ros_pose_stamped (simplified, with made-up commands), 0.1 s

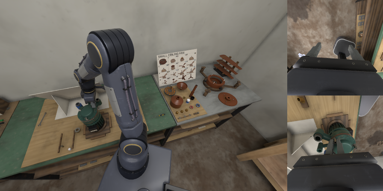R 378 -355 237, 9 15 -98, -46 88 9, 10. L 436 400 324, 0 -1 -100, 26 -96 1, 92. Base. Head -76 52. Camera -9 -74 792, 14 -60 -78, -97 -24 0
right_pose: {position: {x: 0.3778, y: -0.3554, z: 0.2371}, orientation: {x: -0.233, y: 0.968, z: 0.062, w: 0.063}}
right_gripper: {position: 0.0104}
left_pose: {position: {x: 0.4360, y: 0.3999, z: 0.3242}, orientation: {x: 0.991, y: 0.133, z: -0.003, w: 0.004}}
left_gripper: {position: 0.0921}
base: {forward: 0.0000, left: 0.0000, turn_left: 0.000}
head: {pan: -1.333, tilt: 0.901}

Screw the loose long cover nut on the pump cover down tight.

right_pose: {position: {x: 0.3769, y: -0.3559, z: 0.2376}, orientation: {x: -0.142, y: 0.986, z: 0.069, w: 0.055}}
right_gripper: {position: 0.0002}
left_pose: {position: {x: 0.4358, y: 0.4001, z: 0.3242}, orientation: {x: 0.991, y: 0.133, z: -0.003, w: 0.004}}
base: {forward: 0.0000, left: 0.0001, turn_left: 0.000}
